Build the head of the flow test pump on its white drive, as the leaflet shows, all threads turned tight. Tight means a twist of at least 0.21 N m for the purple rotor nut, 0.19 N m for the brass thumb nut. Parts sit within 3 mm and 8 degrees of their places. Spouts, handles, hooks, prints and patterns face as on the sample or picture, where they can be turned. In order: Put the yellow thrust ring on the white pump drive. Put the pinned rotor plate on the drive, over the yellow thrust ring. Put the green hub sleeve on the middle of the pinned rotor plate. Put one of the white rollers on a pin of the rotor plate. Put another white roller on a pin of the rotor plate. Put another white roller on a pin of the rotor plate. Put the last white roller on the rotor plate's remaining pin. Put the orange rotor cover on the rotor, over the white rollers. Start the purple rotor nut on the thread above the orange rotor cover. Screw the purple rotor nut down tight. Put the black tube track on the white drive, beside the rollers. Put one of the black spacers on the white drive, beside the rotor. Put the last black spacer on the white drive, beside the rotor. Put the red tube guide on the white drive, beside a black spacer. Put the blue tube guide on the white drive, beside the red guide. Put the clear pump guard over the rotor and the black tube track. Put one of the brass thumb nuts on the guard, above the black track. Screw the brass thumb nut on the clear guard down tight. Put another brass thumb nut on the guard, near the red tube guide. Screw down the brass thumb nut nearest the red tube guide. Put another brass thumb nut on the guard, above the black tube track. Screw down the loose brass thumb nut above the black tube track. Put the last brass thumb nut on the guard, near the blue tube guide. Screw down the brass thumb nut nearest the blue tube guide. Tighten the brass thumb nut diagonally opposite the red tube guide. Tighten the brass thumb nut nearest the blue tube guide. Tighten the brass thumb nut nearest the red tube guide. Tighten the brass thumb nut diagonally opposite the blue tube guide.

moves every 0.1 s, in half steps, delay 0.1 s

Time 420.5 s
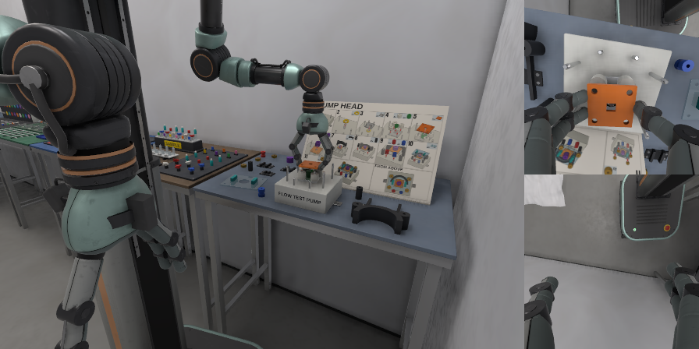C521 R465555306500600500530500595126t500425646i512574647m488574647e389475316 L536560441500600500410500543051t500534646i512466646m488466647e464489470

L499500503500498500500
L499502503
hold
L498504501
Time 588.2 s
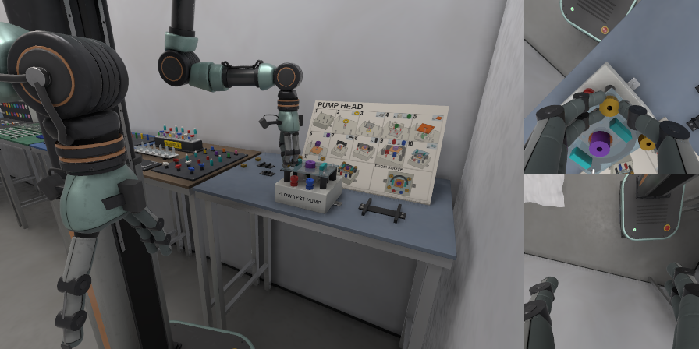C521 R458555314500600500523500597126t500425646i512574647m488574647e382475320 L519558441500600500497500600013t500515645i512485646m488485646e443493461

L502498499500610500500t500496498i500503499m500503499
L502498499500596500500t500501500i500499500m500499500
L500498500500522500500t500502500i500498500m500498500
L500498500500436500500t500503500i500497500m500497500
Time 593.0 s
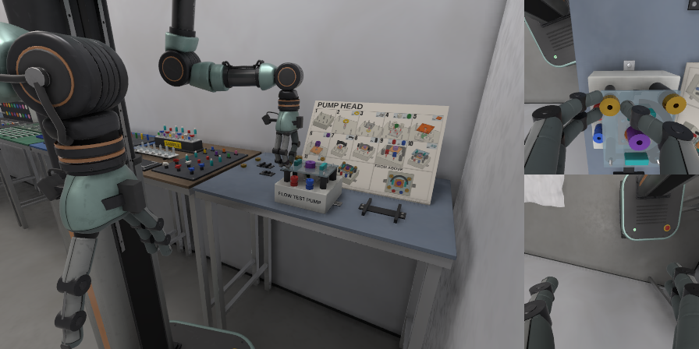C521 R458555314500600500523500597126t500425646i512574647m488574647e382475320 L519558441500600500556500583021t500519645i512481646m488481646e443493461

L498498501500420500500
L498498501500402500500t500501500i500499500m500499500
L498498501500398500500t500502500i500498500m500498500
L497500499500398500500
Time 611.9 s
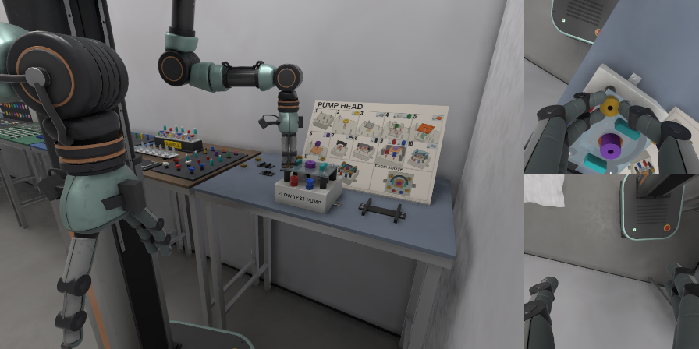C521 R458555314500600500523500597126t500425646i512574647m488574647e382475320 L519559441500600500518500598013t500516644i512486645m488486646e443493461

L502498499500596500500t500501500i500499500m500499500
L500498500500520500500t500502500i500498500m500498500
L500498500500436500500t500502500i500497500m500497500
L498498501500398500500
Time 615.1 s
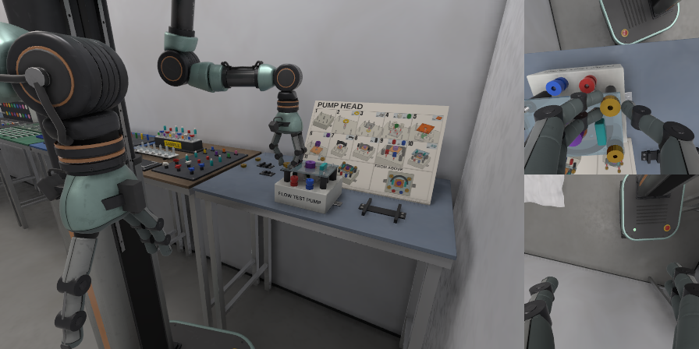C521 R458555314500600500523500597126t500425646i512574647m488574647e382475320 L519559440500600500411500546021t500522646i512483647m488483647e442493460

L499500503500564500500t500477490i500515493m500515493
L499500503500606500500t500471486i500521490m500521490
L501498502500612500500t500476488
L501498502500612500500
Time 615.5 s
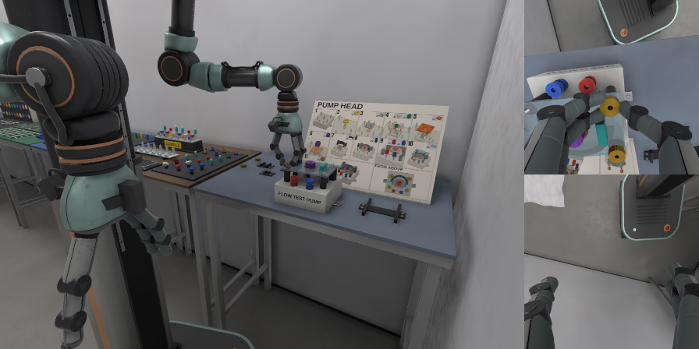C521 R458555314500600500523500597126t500425646i512574647m488574647e382475320 L519559440500600500440500580013t500516644i512486645m488486645e442493461

L503498501500610500500t500478489i500519492m500519492
L503498501500610500500i500518492
L503498501500610500500t500483493i500514495m500514495
L502498499502610499500t500494498i500505498m500505498
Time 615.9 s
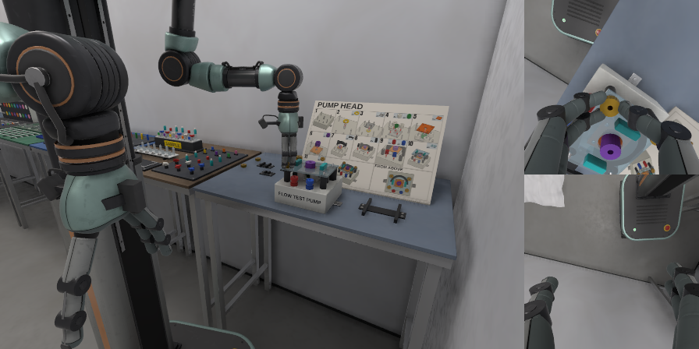C521 R458555314500600500523500597126t500425646i512574647m488574647e382475320 L519559441500600500518500598013t500516644i512486645m488486645e443493461

L502498499502598499500t500501500i500499500m500499500
L500498500500520500500t500502500i500498500m500498500
L498498501500436500500t500502500i500498500m500497500
L498498501500396500500
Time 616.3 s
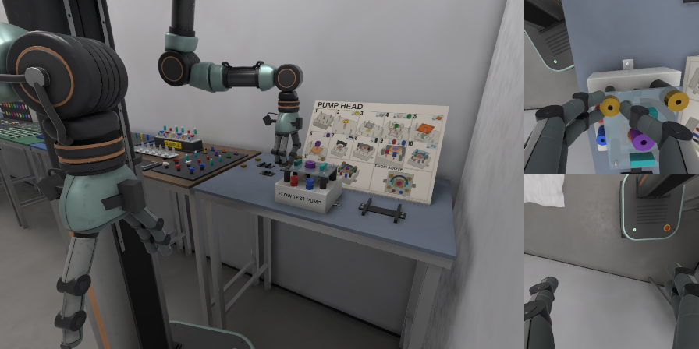C521 R458555314500600500523500597126t500425646i512574647m488574647e382475320 L519559441500600500552500586018t500519644i512484646m488483646e443493460

L498500501500390500500
L498500501500390500500t500500499
L498500501500388500500t500499499
L497498499500388500500
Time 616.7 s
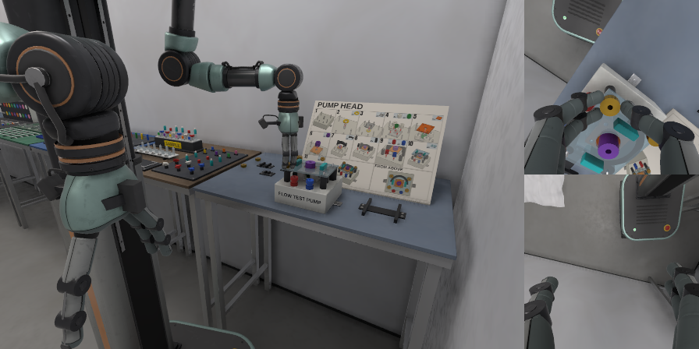C521 R458555314500600500523500597126t500425646i512574647m488574647e382475320 L519559441500600501472499596020t500519644i512483646m488482646e443493460

L497498499500390500500t500504502i500499501m500503501
L497500499500388500500t500498500i500503499m500503499
L500500500500404500500t500486495i500512496m500512496
L500500500500480500500t500475489i500520492m500519492
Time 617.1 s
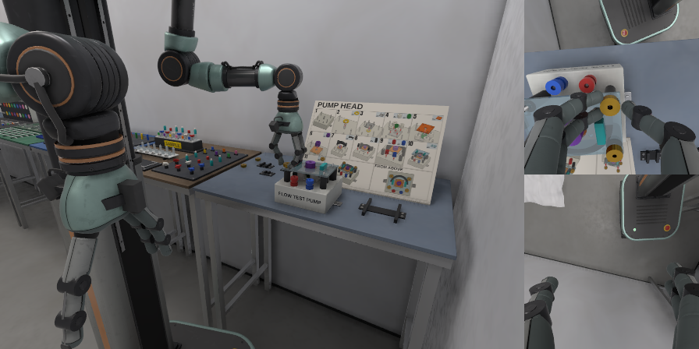C521 R458555314500600500523500597126t500425646i512574647m488574647e382475320 L519559440500600500411499546019t500519644i512483646m488483646e443493460

L499498503500564500500t500476488i500521491m500520491
L501498502499604498500t500476487i500520491m500520491
L501498502500612500500t500476488
L501498502500610500500i500519492
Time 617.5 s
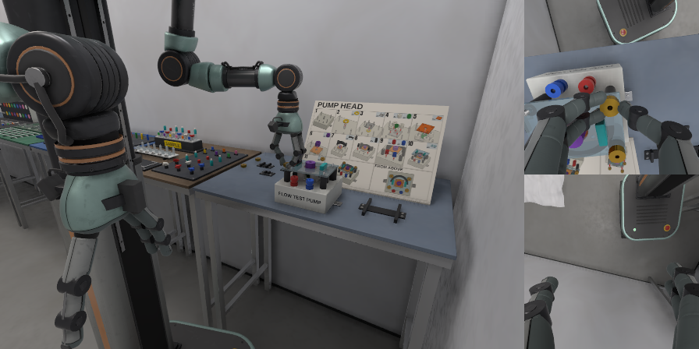C521 R458555314500600500523500597126t500425646i512574647m488574647e382475320 L519559440500600500439500579013t500516643i512486645m488486645e442493460

L503498501500612500500
L503498501500612500500
L503498501500610500500t500482492i500515494m500515494
L502498499500592500500t500494497i500505498m500505498
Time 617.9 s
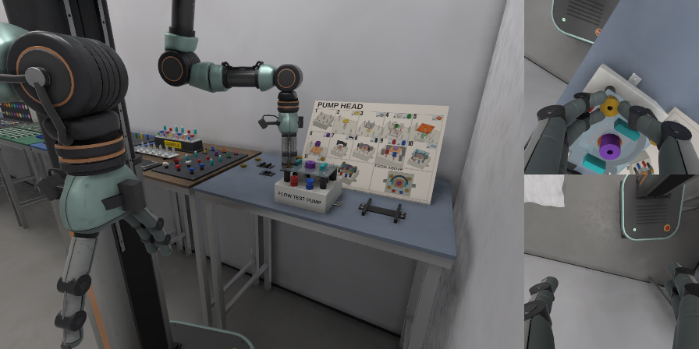C521 R458555314500600500523500597126t500425646i512574647m488574647e382475320 L519559441500600500518500598013t500516643i512486645m488486645e443493461

L502498499500566500500t500501500i500499500m500499500
L500498500500538500500t500502500i500498500m500498500
Lt500502500i500498500m500497500
hold
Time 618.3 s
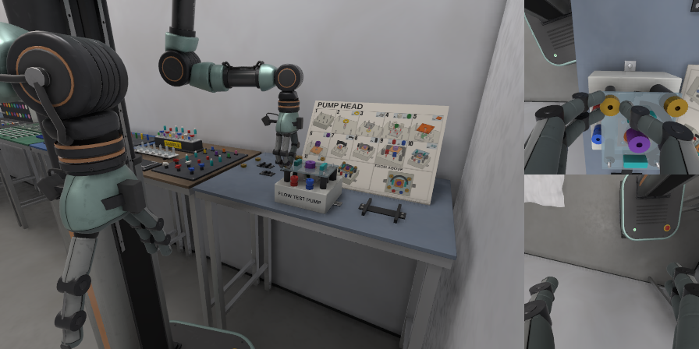C521 R458555314500600500523500597126t500425646i512574647m488574647e382475320 L519559440500600500557500582018t500518644i512483646m488484646e443493461

hold
L498500501500458500500
L498500501500416500500t500499500
L498500501500400500500
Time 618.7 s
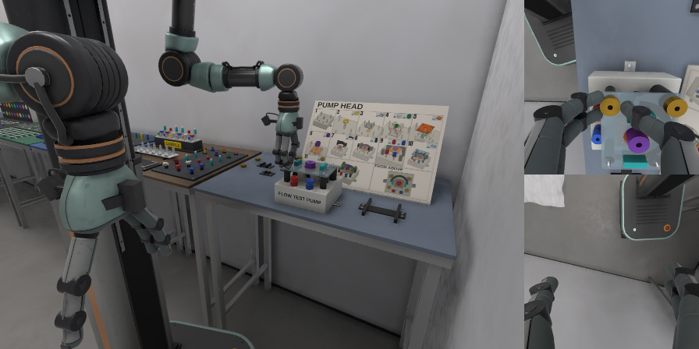C521 R458555314500600500523500597126t500425646i512574647m488574647e382475320 L519559441500600500538500592020t500519644i512483646m488482646e443493461

L498498501500400500500t500498500
L498498501500400500500
L497500499500400500500m500501500
L497500499500400500500
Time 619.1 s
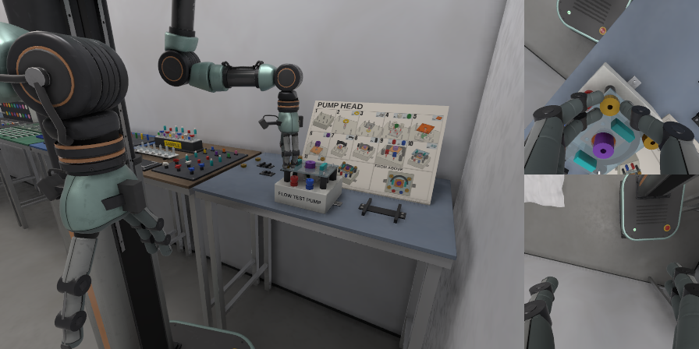C521 R458555314500600500523500597126t500425646i512574647m488574647e382475320 L519559441500600500465500594019t500518644i512483646m488482646e443493461

L499500498500400500500t500503502i500498501m500502501
L499498498500402500500t500499500i500502500m500502500
L500498500500414500500t500487495i500511496m500510496
L498500501500480500500t500475488i500520492m500518492
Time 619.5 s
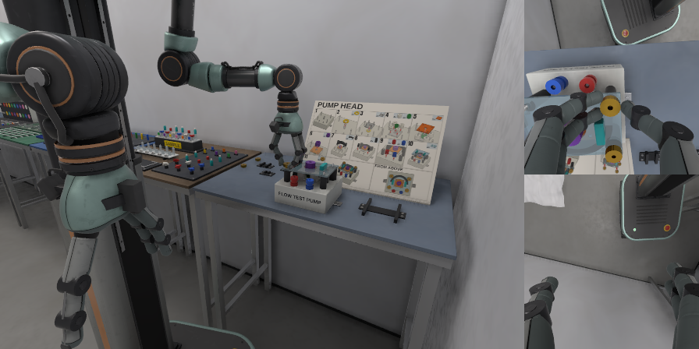C521 R458555314500600500523500597126t500425646i512574647m488574647e382475320 L519559440500600500411500546018t500519645i512483646m488483646e442493460

L499500503500550500500t500474487i500521491m500520491
L501498502500584500500m500519492
L501498502500590500500m500519492
L503498501500590500500
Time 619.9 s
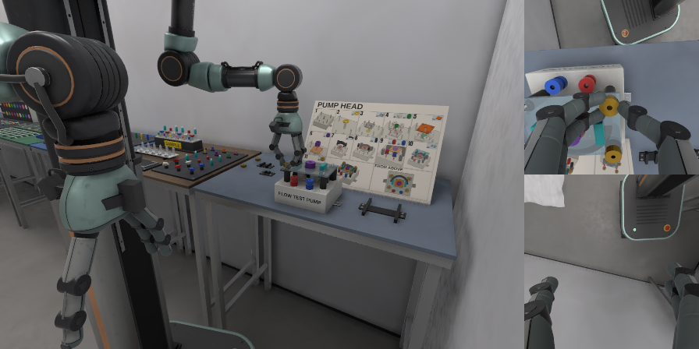C521 R458555314500600500523500597126t500425646i512574647m488574647e382475320 L519559441500600500432500573012t500515644i512486645m488485645e442493460

L503498501500590500500t500477488
L503498501500590500500
L502498499500592500500t500482492i500514495m500513495
L502498499500592500500t500494498i500505499m500504499
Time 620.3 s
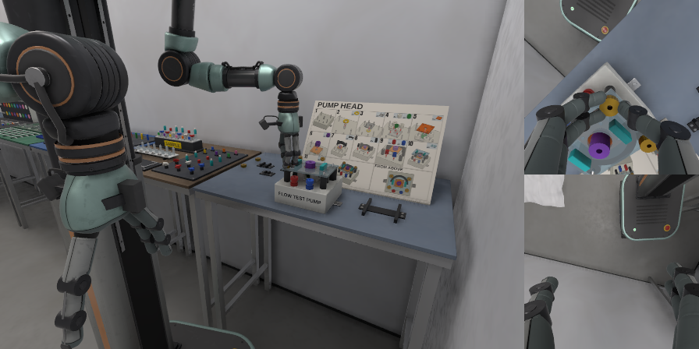C521 R458555314500600500523500597126t500425646i512574647m488574647e382475320 L519559441500600500493500600012t500515644i512486645m488486645e443493461

L500498500500578500500t500501500i500499500m500499500
L498498501500516500500t500502500i500499499m500497500
L496500500500448500500t500502499i500500499m500496500
L494500501500416500500i500500499
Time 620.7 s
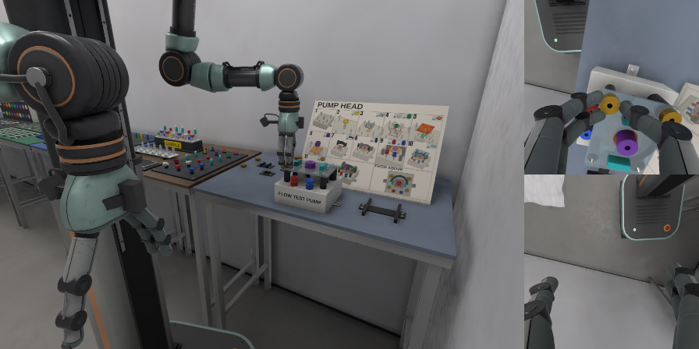C521 R458555314500600500523500597126t500425646i512574647m488574647e382475320 L520559441500600500523500597018t500518644i512482646m488485645e443493461

L496498500500410500500
L498498501500408500500
L500500500500410500500
L500500500500410500500t500499500
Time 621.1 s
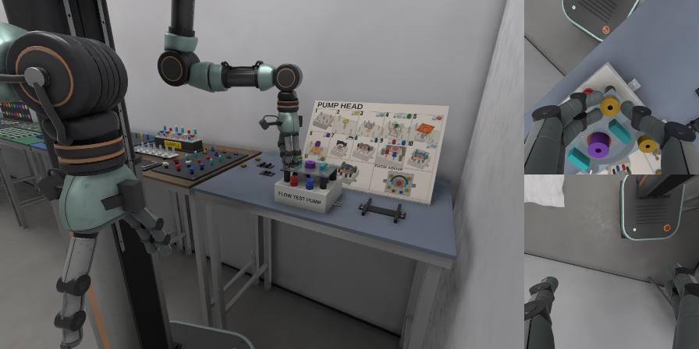C521 R458555314500600500523500597126t500425646i512574647m488574647e382475320 L519559441500600500457500590020t500519644i512482645m488482645e443493460

L497500499500410500500t500500502i500501501m500497501
L497498499500408500500t500499502i500502501
L498498501500420500500t500498501
L500500500500484500500t500501500i500499500
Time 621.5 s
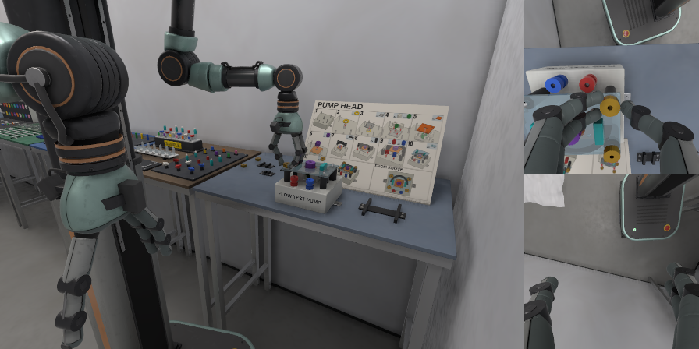C521 R458555314500600500523500597126t500425646i512574647m488574647e382475320 L519559440500600500410500544021t500519645i512483646m488480646e442493460

L501500502500554500500t500491497i500506498m500507499
L501500502500586500500t500482492i500513495m500514496
L502500503500592500500i500514495
L503498501500592500500t500482491i500514494m500512495
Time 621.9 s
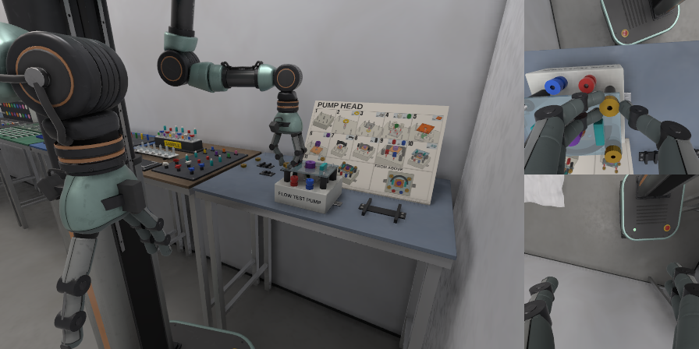C521 R458555314500600500523500597126t500425646i512574647m488574647e382475320 L519559441500600501432499573014t500515644i512485645m488484645e442493460

L503498501500590500500t500481491i500516494m500513495
L502498499500590500500t500479489i500518492m500514494
L500498500500590500500t500483492i500515494m500511496
L499498498500594500500t500494498i500505498m500503499
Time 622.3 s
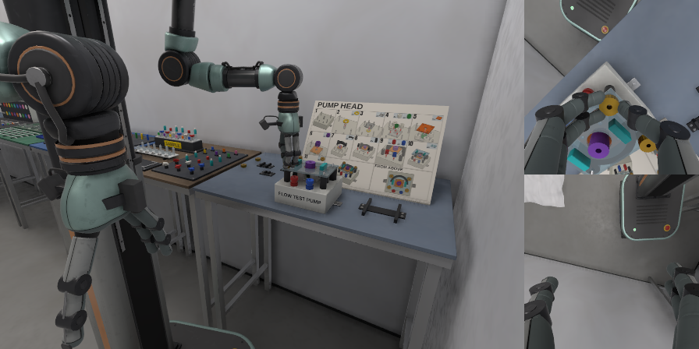C521 R458555314500600500523500597126t500425646i512574647m488574647e382475320 L519559441500600501492500600013t500515644i512484646m488486645e443493461

L499498498500588500500t500501500i500499500m500499500
L495500499501556502500t500502500i500500499m500495501
Lt500503500i500500499
L497498502m500497500
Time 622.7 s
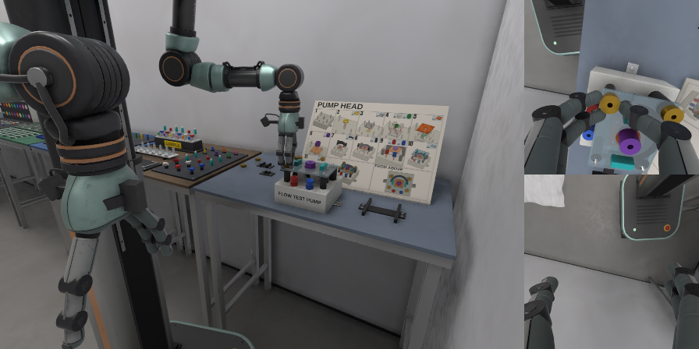C521 R459555314500600500523500597126t500425646i512574647m488574647e382475320 L520559440500600501541499591018t500518644i512481646m488484645e443493460

hold
hold
hold
Lt500501501i500498501m500498501
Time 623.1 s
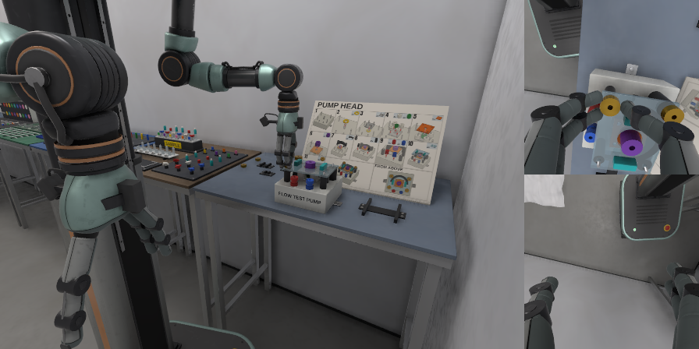C521 R458555314500600500523500597126t500425646i512574647m488574647e382475320 L519559441500600501541499591020t500519644i512481645m488482645e443493460

Lt500502501m500497501
Lt500503501i500498501m500497501
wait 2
Li500499500
L500490500
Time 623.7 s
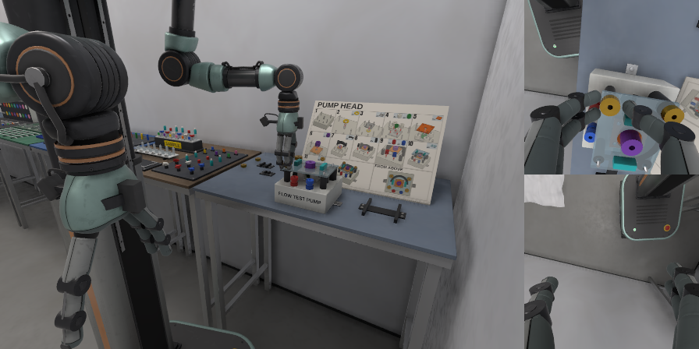C521 R458555314500600500523500597126t500425646i512574647m488574647e382475320 L519559441500600501541499591025t500522645i512479646m488479646e443493460

L500472500
L497464518t500503500i500497500m500496500
L490466550500498500500
L482474577t500503500
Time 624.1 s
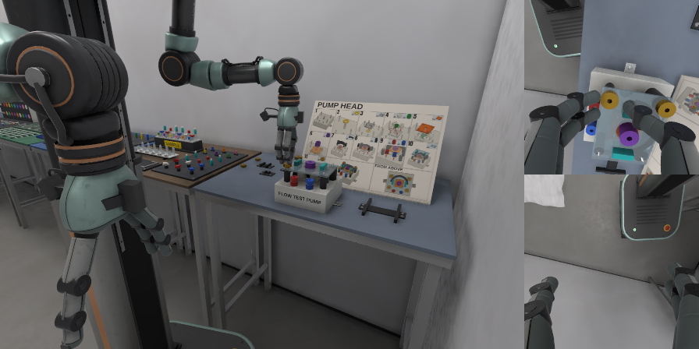C521 R458555314500600500523500597126t500425646i512574647m488574647e382475320 L519553443500600501540499591029t500523645i512477646m488477646e443491468

L478486594498496501500
L476496602498496501500
L476500602500496500500
L476500599500496500500
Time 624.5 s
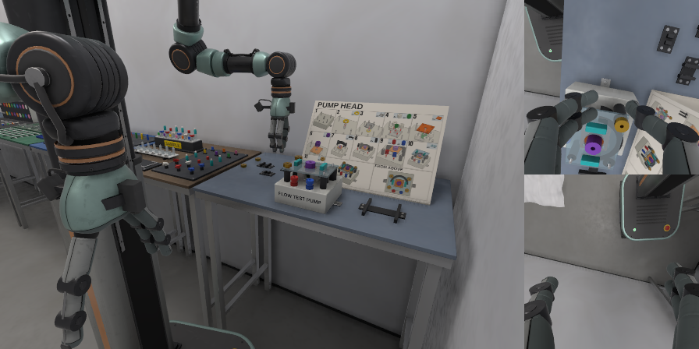C521 R458555314500600500523500597126t500425646i512574647m488574647e382475319 L514551464500600500538500593033t500525646i512476646m488475646e444474501

L478502598500496500500
L479508600500496500500
L479514600500496500500
L478520598500496500500
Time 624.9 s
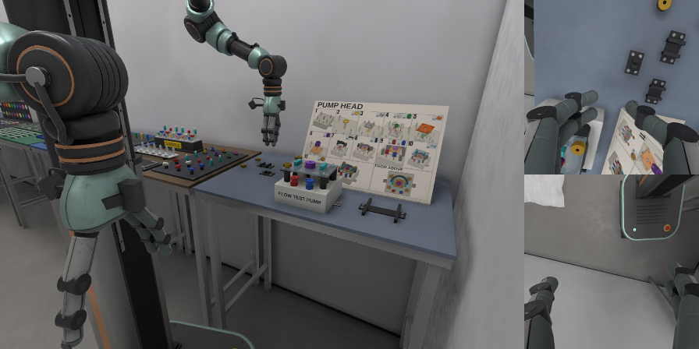C521 R458555314500600500523500597126t500425646i512574647m488574647e382475319 L508553485500600500535500594033t500526646i512476646m488475646e455447523

L479528595500496500500
L480536593500496500500
L478540589502496499500
L477542587502496499500
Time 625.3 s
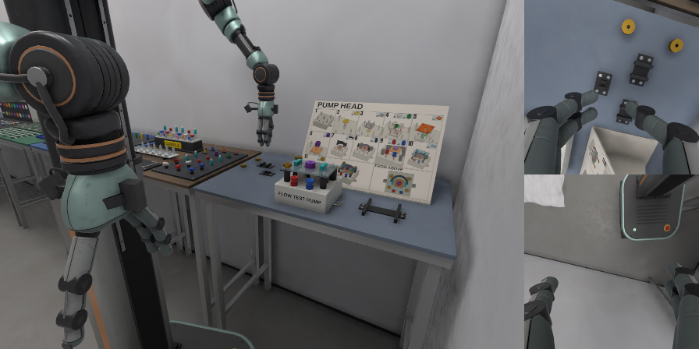C521 R458555314500600500523500597126t500425646i512574647m488574647e382475320 L504560506500600500532500595033t500526646i512476646m488475646e459439526

L478544589
L479544588500498500500
L480542585500496500500
L480538578502496499500
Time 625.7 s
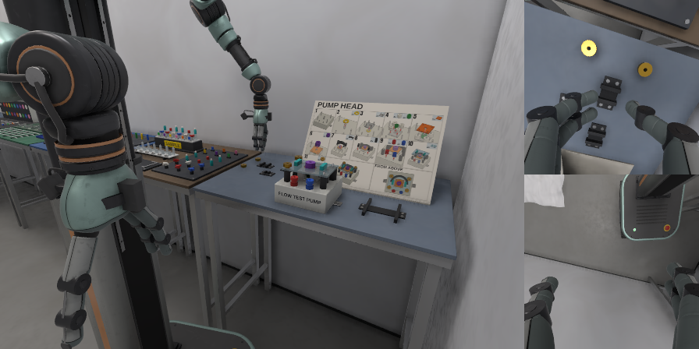C521 R458555314500600500523500597126t500425646i512574647m488574647e382475320 L499569525500600500529500596033t500526646i512476646m488475646e453447522

L484532565502498499500
L489520541
L494508517
hold
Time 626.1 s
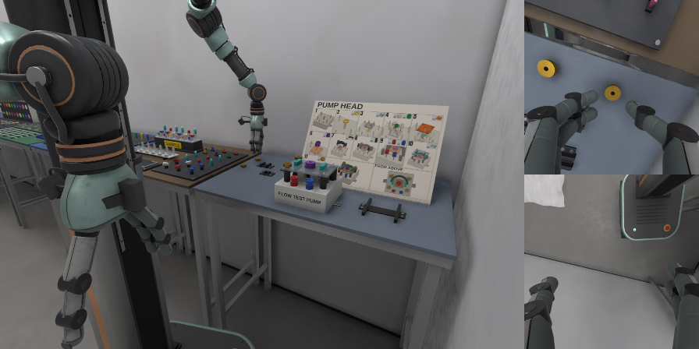C521 R458555315500600500523500597126t500425646i512574647m488574647e382475320 L496576537500600500528500596033t500526646i512476646m488475646e452453519

hold
hold
hold
hold
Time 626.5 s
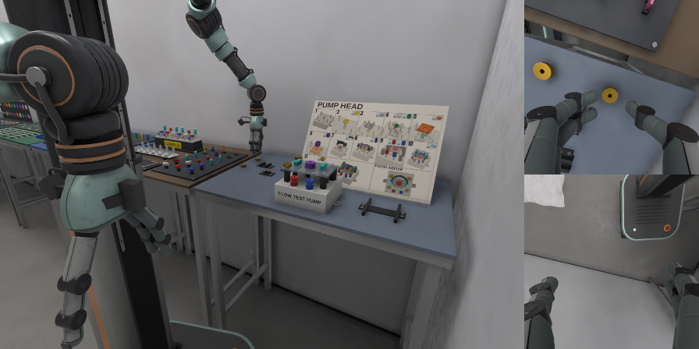C521 R458555314500600500523500597126t500425646i512574647m488574647e382475320 L496576537500600500528500596033t500526646i512476646m488475646e452453519

hold
L501496497
hold
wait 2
L500508500
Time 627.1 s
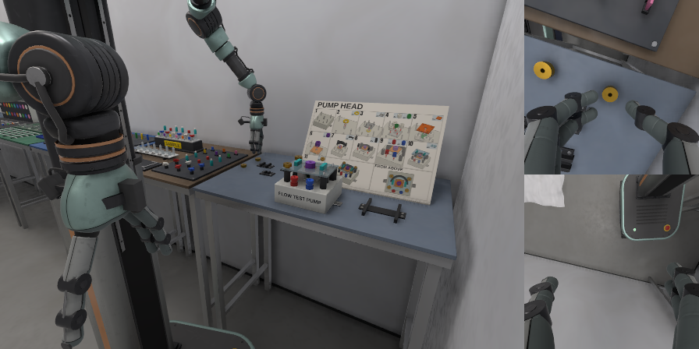C521 R458555314500600500523500597126t500425646i512574647m488574647e382475320 L496575537500600500528500596033t500526646i512476646m488475646e452453519

L500520500500498500500
L499528498
L499530498
L499526498
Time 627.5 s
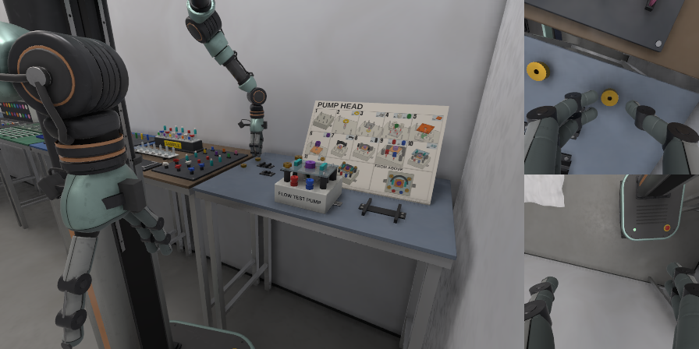C521 R458555314500600500523500597126t500425646i512574647m488574647e382475320 L496580537500600500527500596033t500526646i512476646m488475646e452460515

L501520497t500496500i500504500m500503500
L501512497t500488500i500511500m500511500
L499506498
L500500500t500498499i500502500m500501500
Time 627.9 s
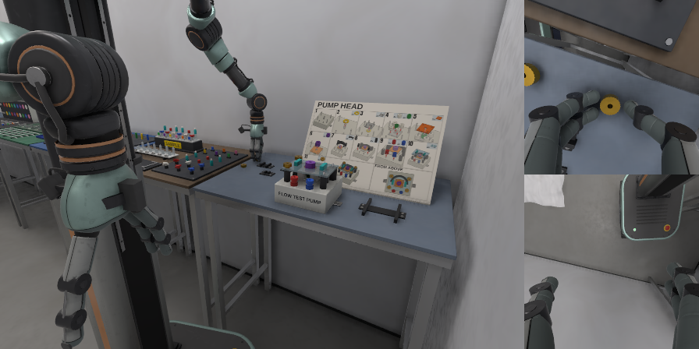C521 R458555314500600500523500597126t500425646i512574647m488574647e382475320 L496584537500600500527500596020t500519646i512482647m488481646e452464512

Lt500495498i500503499m500503499
Lt500491496i500506497m500506497
Lt500490496i500508497m500508497
Li500508497m500508497
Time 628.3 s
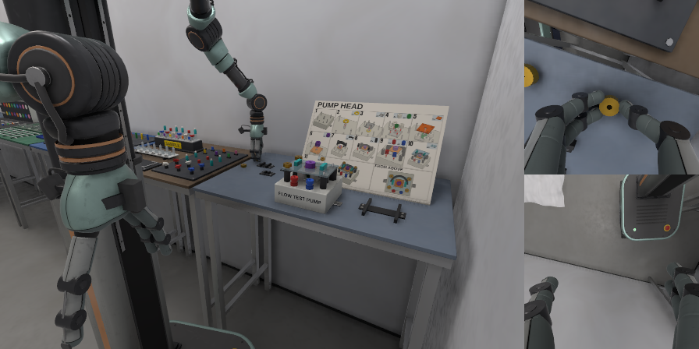C521 R458555314500600500523500597126t500425646i512574647m488574647e382475320 L496585537500600500527500596016t500516645i512484646m488483646e452464512

Lt500491497m500508498
L501494497
L503480494500496500500
L507468484500492500500
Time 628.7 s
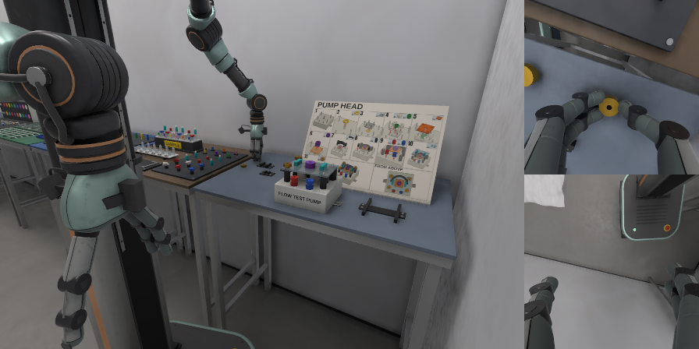C521 R458555314500600500523500597126t500425646i512574647m488574647e382475320 L496584537500600500527500596015t500516645i512484646m488483646e452462514

L518466464500482500500
L532470443500470500500
L536474435500464500500
L539474431498462501500
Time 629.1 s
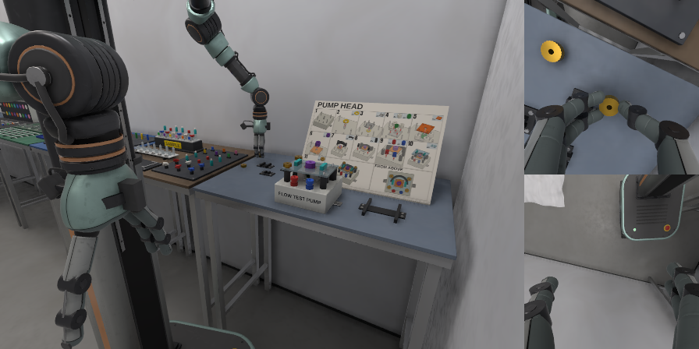C521 R458555315500600500523500597126t500425646i512574647m488574647e382475320 L501577528500600500510500599015t500516645i512484646m488483646e452457517

L540474433498464501500
L538474434500464500500
L538474434500462500500
L538474434500464500500
